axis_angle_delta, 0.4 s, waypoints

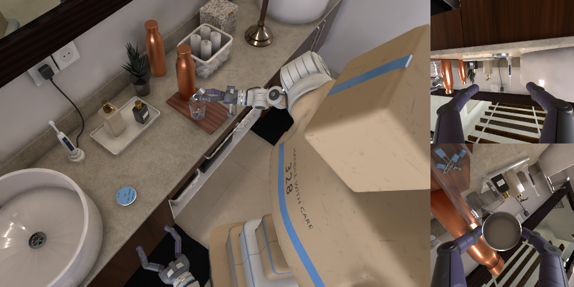R 244 -568 151, 97 -25 -5, 23 79 57, 62, tips 0 -40 146, 0 38 147. L 447 -60 80, 51 -85 -14, 86 51 0, 86, tips 0 52 146, 0 -51 147. Camera 321 176 1045, -10 -50 -86, -99 14 3

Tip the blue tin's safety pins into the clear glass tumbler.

right position: -0.1 0.1 -0.1; rotation: -0.69 -0.72 0.00 1.9; gripper: 4.7; thumb: 0.0 1.2 -0.2; index: 0.0 -1.8 -0.3
left position: 0.0 0.0 0.0; rotation: -0.06 -0.10 -0.99 0.5; gripper: 8.6; thumb: 0.0 -0.1 0.0; index: 0.0 -0.1 0.0
